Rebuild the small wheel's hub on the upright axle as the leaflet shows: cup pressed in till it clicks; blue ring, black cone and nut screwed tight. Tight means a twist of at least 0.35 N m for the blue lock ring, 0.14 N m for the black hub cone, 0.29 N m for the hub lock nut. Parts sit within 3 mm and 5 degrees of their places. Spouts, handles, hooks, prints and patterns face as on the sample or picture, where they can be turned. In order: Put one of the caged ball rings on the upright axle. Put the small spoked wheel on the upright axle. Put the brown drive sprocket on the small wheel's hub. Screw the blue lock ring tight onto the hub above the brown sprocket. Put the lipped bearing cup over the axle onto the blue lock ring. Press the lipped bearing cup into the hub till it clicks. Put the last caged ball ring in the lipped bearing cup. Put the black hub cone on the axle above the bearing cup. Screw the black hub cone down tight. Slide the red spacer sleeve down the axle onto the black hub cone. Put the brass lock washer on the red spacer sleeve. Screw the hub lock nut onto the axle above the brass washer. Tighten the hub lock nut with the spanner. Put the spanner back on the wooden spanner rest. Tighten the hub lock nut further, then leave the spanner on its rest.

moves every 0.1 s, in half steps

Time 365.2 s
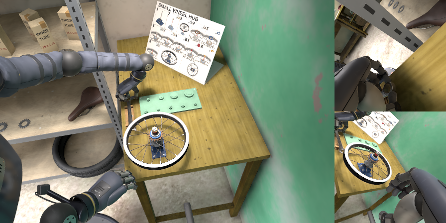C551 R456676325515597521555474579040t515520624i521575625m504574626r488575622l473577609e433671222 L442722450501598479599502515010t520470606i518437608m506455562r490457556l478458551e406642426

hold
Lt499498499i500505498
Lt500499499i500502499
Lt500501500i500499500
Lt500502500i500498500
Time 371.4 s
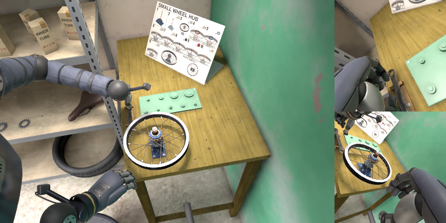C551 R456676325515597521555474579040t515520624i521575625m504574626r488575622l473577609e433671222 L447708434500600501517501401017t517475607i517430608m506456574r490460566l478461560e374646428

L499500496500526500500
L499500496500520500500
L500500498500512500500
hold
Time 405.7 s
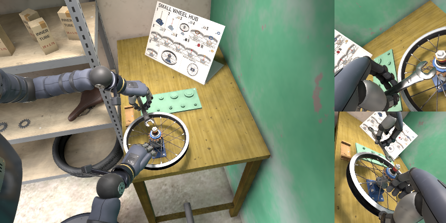C551 R467697359513594532535466587040t515520624i521575625m504574626r488575622l473577609e441672244 L466689412503600502407504463013t515468624i523441625m506440625r490458556l478459551e363660413

L506498488
hold
hold
hold
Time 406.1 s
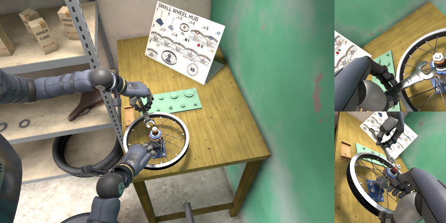C551 R467697359513594532535466587040t515520624i521575625m504574626r488575622l473577609e441672244 L466689412503600502407504463013t515468624i523441625m506440625r490458556l478459551e364661413

hold
hold
hold
R493486477498504500500 L503500495t500490497r500499500
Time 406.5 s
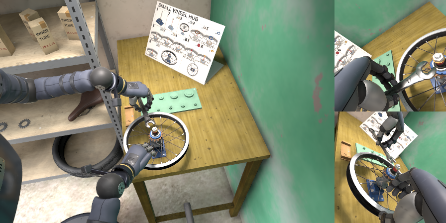C551 R466696359513594531536466587040t515520624i521575625m504574626r488575622l473577609e441672244 L466689412503600502407504463013t515468624i523441625m506440625r490458556l478459551e364661413

R485470452496508501500 L506500490
R478460433497512503500 L507498488
R476454421497516503500 L507496486
R475450418495516503500 L507496488
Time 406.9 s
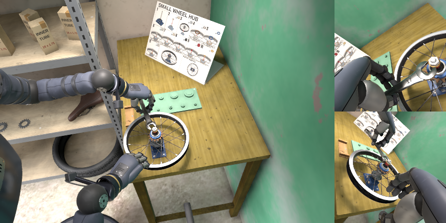C551 R462687343514595528545469584040t515520624i521575625m504574626r488575622l473577609e436673235 L468689409503600502407504463013t515468624i523441625m506440625r490457556l478459551e366662412

R473450420493516504500 L508498490
R475456426492514502500 L507500488
R481462435494512501500 L509498486
R486472450497510503500 L510496483
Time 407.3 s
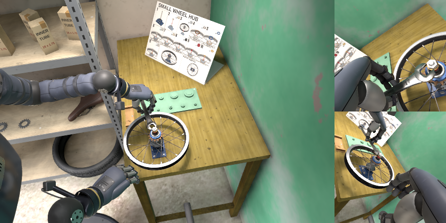C551 R457678328515596522554473580040t515520624i521575625m504574626r488575622l473577609e432672225 L469689408503600502407504462012t511468624i523441625m506440625r490457556l478459551e368663411

R489480463499506502500 L510498481
R495490481 Lt507490498i500504499
hold
Lt508489497
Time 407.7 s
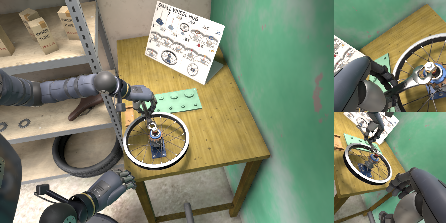C551 R456676325515597521555474579040t515520624i521575625m504574626r488575622l473577609e431672223 L470690407503600502407504463013t510469624i523442625m506441625r490457556l478459551e369664411

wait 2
Lt508489498
R501500496
R501500494
Lt508489497m500504499
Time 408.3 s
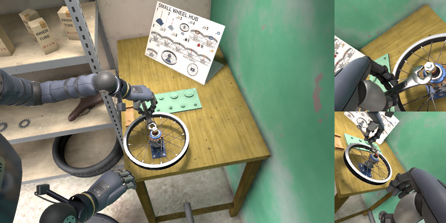C551 R456676325515597521555474579040t515520624i521575625m504574626r488575622l473577609e431672222 L470690407503600502407504463013t512469624i523442625m506441625r490457556l478459551e369664411

hold
R501500498
hold
L503496493
L498496499
L495496503
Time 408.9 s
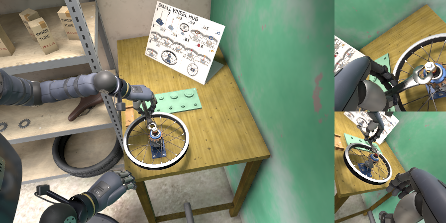C551 R456676324515597521555474579040t515520624i521575625m504574626r488575622l473577609e431672222 L470689407503600502407504463013t514469624i524441625m507440626r490457556l478459551e369663411

L493496506
L493496506
hold
L499498502
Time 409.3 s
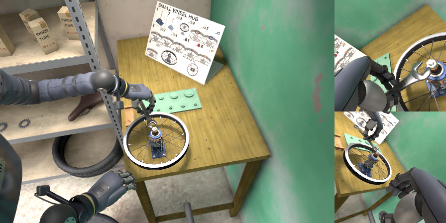C551 R456676324515597522555474579040t515520624i521575625m504574626r488575622l473577609e431672222 L469689408504600502407504463013t516468624i524440625m507440626r490457556l478459551e367663412

Li499506498m499504498
hold
L495498505t498494499m500503499
L484502518t497499500
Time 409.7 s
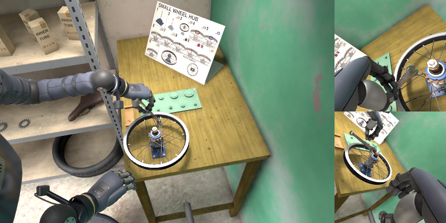C551 R456676324515597522555474579040t515520624i521575625m504574626r488575622l473577609e431672222 L468689409504600502407504463000t519459622i523446624m506445624r490457556l478459551e367662412

L472504529500504500500t496506503i501499502m500500502r500503510l501502509
L478504521t498502503i501500502m500502502
Lt499500502i500502501m500503501
L500500500502500501500t500495500i500505500m500504500l500500502
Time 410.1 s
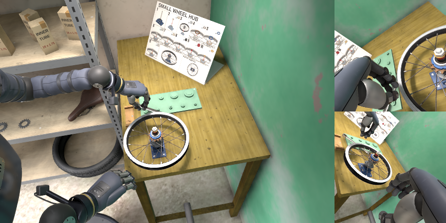C551 R456676324515597521555474579040t515520624i521575625m504574626r488575622l473577609e431672222 L464689413504600501407504464000t515462625i524446626m506447626r490460566l479461559e362660414

Lt500496499i500503499m500502499
L500500500t500492497i499504498m500504498r500500498l500500499
Lt501489496i498505498m500506497r500500497l500500497
Lt500493498i499503499m500503499r500500498l501500498
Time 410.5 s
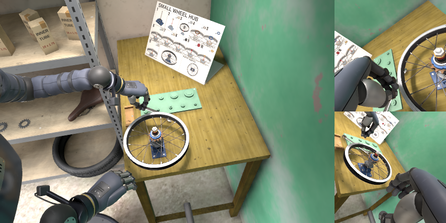C551 R456676324515597522555474579040t515520624i521575625m504574626r488575622l473577609e431672222 L464689413503600503407504465000t515457624i523449625m506450625r490460564l479461558e362660414

Lt500498500i500497501m499504498r500500499
Lt499514503i501482504m498510487
Lt499530503i497462503m499513470r500500501
Lt498539501i494458499m500506458r500500502l500500501
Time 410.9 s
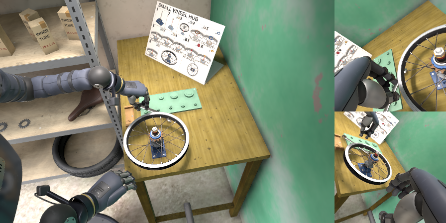C551 R456676324515597522555474579040t515520624i521575625m504574626r488575622l473577609e431672222 L464689413503600503407504465011t515471627i524429629m505460609r490460564l479461557e362660414

Lt500540496i494470496m501496465l500500502
Lt501527495i494482495m501495484r500500502
hold
Lm501499498
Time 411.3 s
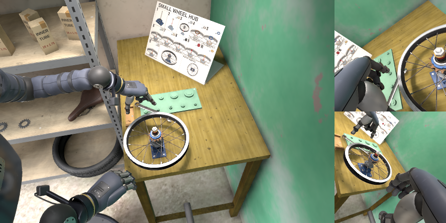C551 R456676324515597522555474579040t515520624i521575625m504574626r488575622l473577609e431672222 L464689413503600503407504465067t515510623i516398625m506458577r490460566l479461559e362660414

Lt500502500
L499502502500498500500t500488502i500506501m500499498
L494508512503492503500t500483500i500512501
L490516521506484507500t500486498i500510500
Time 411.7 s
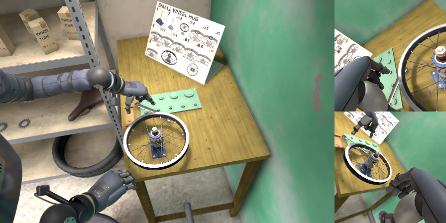C551 R456676324515597522555474579040t515520624i521575625m504574626r488575622l473577609e431672222 L464690414502600503407503462055t515501625i515405627m506456574r490460566l479461559e362660413

L487520525508478508500t500491493i500506498
L486524528510476508500t501489486i500508489
L485526532510476508500t501490486i501511482
L483526535510476510500t501489489i501510484
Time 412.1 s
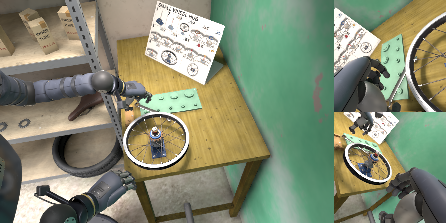C551 R456676324515597522555474579040t515520624i521575625m504574626r488575622l473577609e431672222 L460695421495599510415501447033t516486611i516419615m506456574r490460566l479461559e363663411

L483526535510474510500t500496495i501509492
L485526532510474510500t500495498i500503498
L485526532510474510500t500499500
L485526534510474510500t500497499i500501499m500500499r500499499l500500499
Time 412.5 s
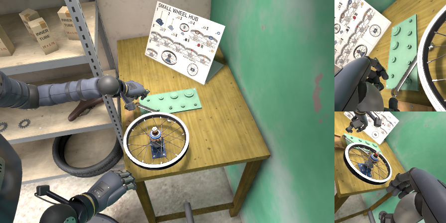C551 R456676324515597522555474579040t515520624i521575625m504574626r488575622l473577609e431672222 L456701429485598515428499431024t516480606i516426607m506456574r490460566l479461559e366665408

L483528535510474510500t500498500i500503500m501500500r500499500l500500501
L483528535510474510500t500501500i500502500m500500499l500501500
L485526532510476508500i500500501m500500501l500500501
L486528530508478508500t500499500i500501500m499500500
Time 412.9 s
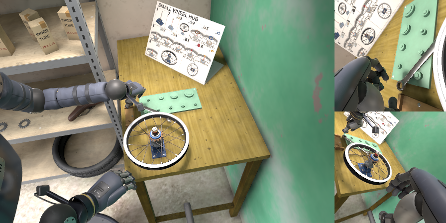C551 R456676324515597522555474579040t515520624i521575625m504574626r488575622l473577609e431672222 L453707436475595518443501418022t516479606i517428607m506456574r490459566l479461560e370668406

L489528525508482508500t500499500
L492528518508486506500t500499500
L494530512505490503500
L497526507m501500500r500501500
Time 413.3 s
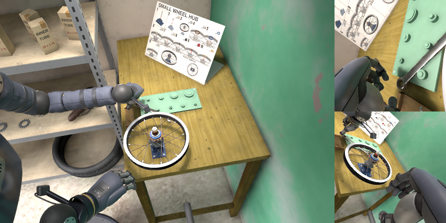C551 R456676324515597522555474579040t515520624i521575625m504574626r488575622l473577609e431672222 L450714441468593520452502412021t516478606i517429607m506456574r490459566l479461560e373669404

L499514502
hold
hold
L503510505503500493500
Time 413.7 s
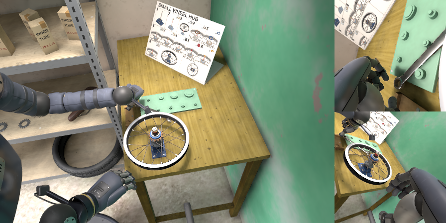C551 R456676324515597522555474579040t515520624i521575625m504574626r488575622l473577609e431672222 L450716441468593520453502412021t516478606i517429607m507456574r490460566l479461560e373670403

L507522513506500488500
L507526513504500489500
L504524509503500493500
L501520506503500495500
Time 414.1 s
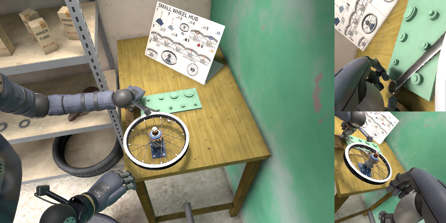C551 R456676324515597522555474579040t515520624i521575625m504574626r488575622l473577609e431672222 L452721444475594522453508412021t516478606i517429607m507456574r490460566l479461560e372670402

L502518501
L500512500
hold
Li500500501
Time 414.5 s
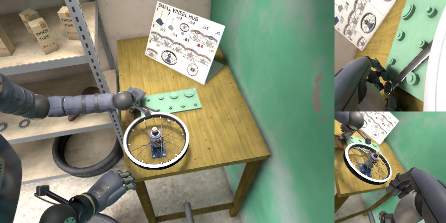C551 R456676324515597522555474579040t515520624i521575625m504574626r488575622l473577609e431672222 L452723444476594523453510412020t516478606i517429607m507456574r490460566l479461560e372671401

hold
Lt501496500i500503501
Lt501495500i500504501
Li501505500
Li500505500
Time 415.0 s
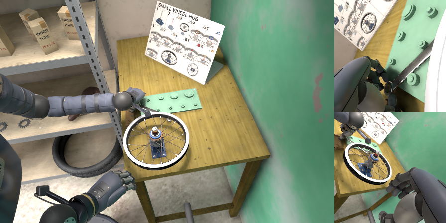C551 R456676324515597522555474579040t515520624i521575625m504574626r488575622l473577609e431672222 L452723444476594523453510412014t517474606i517433607m507456574r490460566l479461560e372671401

Lt500498500i500505500
Li500504501
Lt500497500i500504501
Lt500497500i500504501
Lt501497499i501503499m500500499r500500499l500500499
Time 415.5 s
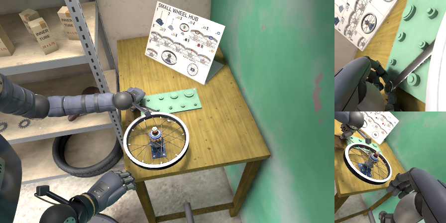C551 R456676324515597522555474579040t515520624i521575625m504574626r488575622l473577609e431672222 L452723444476594523453510412010t517471607i518436608m507456574r490460566l479461560e372671401

Lt501493496i502508496m500500497r500500497l500500497
Lt501489495i502511494l501500497
Lm500500497r500500497
Lt501488495i502512495m500500497r500500497l501499497
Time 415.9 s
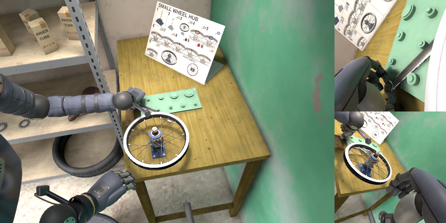C551 R456676324515597522555474579040t515520624i521575625m504574626r488575622l473577609e431672222 L452723444476594523453510412009t518471606i518437607m507456570r490460563l479461557e372671401

Lm500500497r500500497
Lm500500497r500500497l500500498
L500502498m500500497r500500497l500500498
L501488498499500502500e500494510
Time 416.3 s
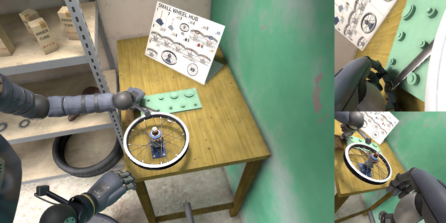C551 R456676324515597522555474579040t515520624i521575625m504574626r488575622l473577609e431672222 L452723444476594523453509412009t518470607i518437607m507456566r490460559l479460554e372671401

L505472497m500500497r500499498l500499498
L510458498499500502500t500489495l500499498
L511450493497500503500t500493497i501507497m500499498r500499498
L515444493495500503500t500492496i501509496m500499498r499499499l500499499
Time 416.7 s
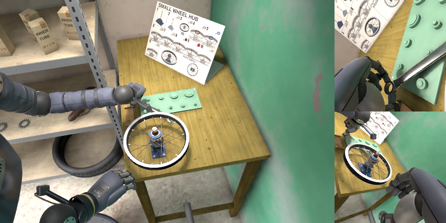C551 R456676324515597522555474579040t515520624i521575625m504574626r488575622l473577609e431672222 L454713443474594521453506412009t518470607i518437608m507456564r490459557l478459552e373669404

L519442492495502503500t500490495i501510495
L515446493497508503500t501490495i502511495r500498499
L505456495497512505500t501489495i502512494
L498470500497514503500
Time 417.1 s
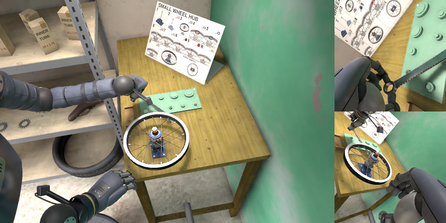C551 R456676324515597522555474579040t515520624i521575625m504574626r488575622l473577609e431672222 L456703441472594520447502415008t518470606i518437608m507455562r490457556l478458551e376668407

L493484504498516500500
L489494505500516500500
L487498505500516500500
L489496507500516498500
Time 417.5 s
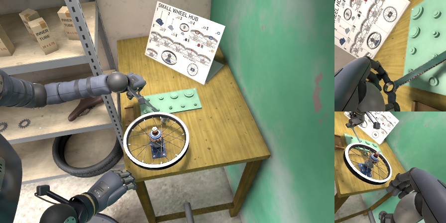C551 R456676324515597522555474579040t515520624i521575625m504574626r488575622l473577609e431672222 L454702443475594523437502422008t518470606i518437608m507455562r490457556l478458551e371665410

L489496507500516498500e469482517
L487498505500516498500e469480517
L487498505500516500500
L487498505500516500500
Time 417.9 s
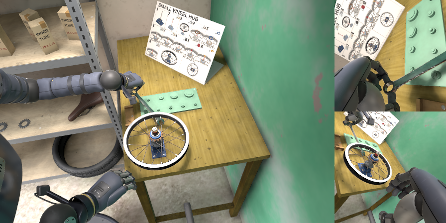C551 R456676324515597522555474579040t515520624i521575625m504574626r488575622l473577609e431672222 L451701444478594526428502431008t518470606i518437608m507455562r490457556l478458551e364661413

L488498503498516499500
L488498503498516499500
L490498502500516500500
L490498502500516500500
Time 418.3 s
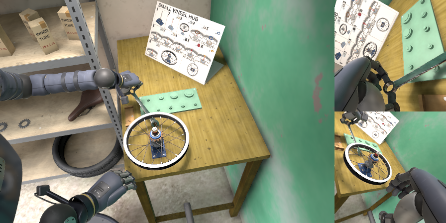C551 R456676324515597522555474579040t515520624i521575625m504574626r488575622l473577609e431672222 L449701445481594529420502440008t518470606i518437608m507455562r490457556l478458551e358657415

L490498502500516500500
L490498500500516500500
L490498500500516498500
L492498500500516498500
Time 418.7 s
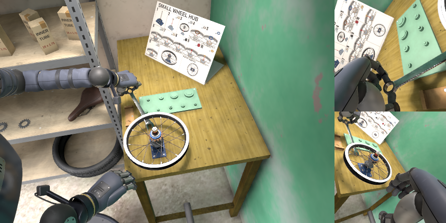C551 R456676324515597522555474579040t515520624i521575625m504574626r488575622l473577609e431672222 L447701446485594531413503450008t518470606i518437608m507455562r490457556l478458551e353653417

L492498500500516500500
L493498497498516500500
L493498497498516500500
L491500498500516500500
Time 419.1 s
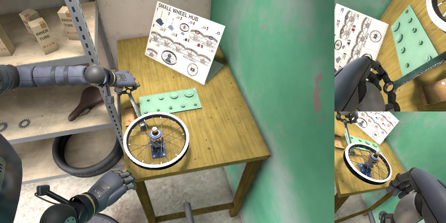C551 R456676324515597522555474579040t515520624i521575625m504574626r488575622l473577609e431672222 L446701445489594532408502462008t518470606i518437608m507455562r490457556l478458551e349649419

L491498498500516498500
L493498497500516500500
L493500497500516500500
L493500497498516500500
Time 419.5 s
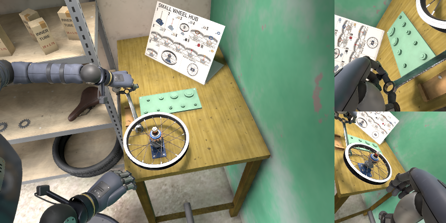C551 R456676324515597522555474579040t515520624i521575625m504574626r488575622l473577609e431672222 L444701445493594534404502473008t518470606i518437608m507455562r490457556l478458551e345644420

L492498500498514500500e489470513
L492498500500514500500e488472511
L493500497500512498500e490478509
L497500497500508498500
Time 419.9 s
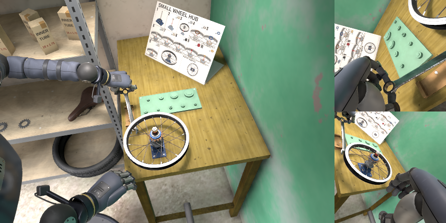C551 R456676324515597521555474579040t515520624i521575625m504574626r488575622l473577609e431672222 L443701445497594534402503482008t518470606i518437608m507455562r490457556l478458551e343639422

hold
L500498500
hold
L500502500
L497514507500504502500
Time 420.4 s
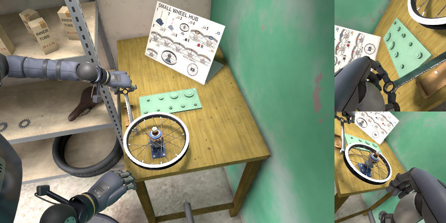C551 R456676324515597522555474579040t515520624i521575625m504574626r488575622l473577609e431672222 L443701445497594534401503483008t518470606i518437608m507455562r490457556l478458551e343638423

L495530513504508501500
L495536515506510501500
L495538513504508501500
L495538515504506501500
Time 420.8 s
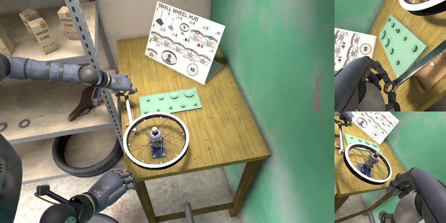C551 R456676324515597522555474579040t515520624i521575625m504574626r488575622l473577609e431672222 L442709448498593538401502489008t518469606i518437608m507455562r490457556l478458551e343639422

L497538515502506500500
L497536513
L496536511
L498528509
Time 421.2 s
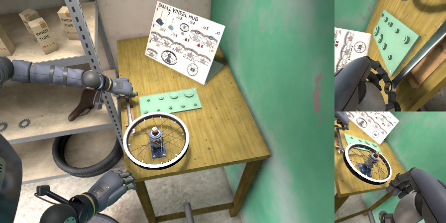C551 R456676324515597522555474579040t515520624i521575625m504574626r488575622l473577609e431672222 L442717451499592538400503492008t519469606i518437608m507455562r490457556l478458551e345642422

L497520507
L499516504t498490496i502513493
L499516502t498494497i502509495
L500508502502500501500t497497499i501506497
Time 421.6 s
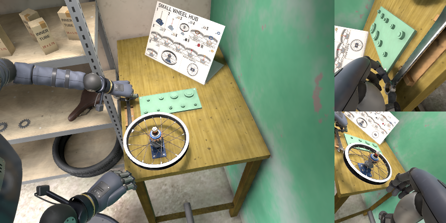C551 R456676324515597522555474579040t515520624i521575625m504574626r488575622l473577609e431672222 L441721452499592538400502492008t518470606i518437608m507455562r490457556l478458551e346644421

hold
Lt498495498i502508496
Lt499494497i502509496
Lt499492496i502511495
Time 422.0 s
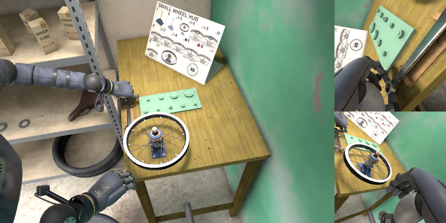C551 R456676324515597522555474579040t515520624i521575625m504574626r488575622l473577609e431672222 L441721453499592539400502492009t518470607i518437608m507455562r490457556l478458551e346644421

Lt499490496i502512494e495522479
Lt499489495i502513493e490546457
Lt499493496i502509495e494556446
Lt498496498i501506497e499558441
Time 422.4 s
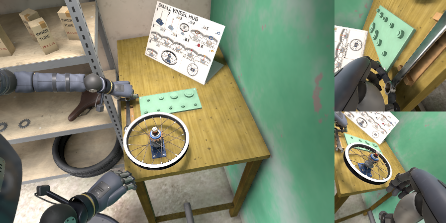C551 R456676324515597521555474579040t515520624i521575625m504574626r488575622l473577609e431672222 L441721453499592539400502492009t517470607i518437607m507455562r490457556l478458551e345652413

L500500500e504558437
Le512558436
Lt499496498e520556434
Le527554430
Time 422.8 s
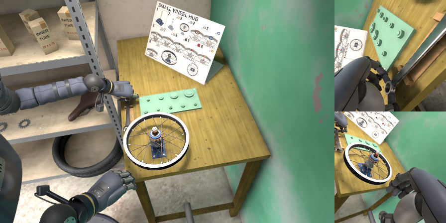C551 R456676324515597521555474579040t515520624i521575625m504574626r488575622l473577609e431672222 L441721453499592539400502492009t517470607i518437607m507455562r490457556l478458551e348665399

Le535552428
Le540546433
hold
L500500500
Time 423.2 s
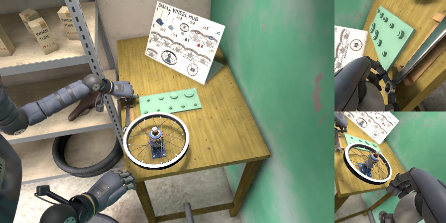C551 R456676324515597522555474579040t515520624i521575625m504574626r488575622l473577609e431672222 L442722452499592539400502492009t517470607i518437607m507455562r490457556l478458551e354673387

Le503504495
hold
hold
R506510515502496500500 Lt500498499i501504498
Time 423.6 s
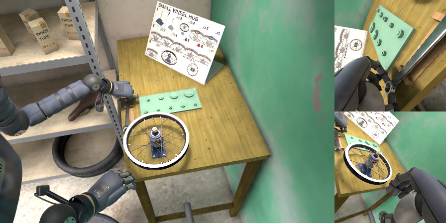C551 R456676324515597521555474579040t515520624i521575625m504574626r488575622l473577609e431672222 L441722453499592539400502492009t517470607i518437607m507455562r490457556l478458551e355674387

R510520533502494500500 Lt500499500i500501500
R514526544501492498500 Lt500501500i500499500
R516528550503490497500 L500496498t500503500i500497500
R517532554506490499500 L502472491496498499500t499504500i499497500
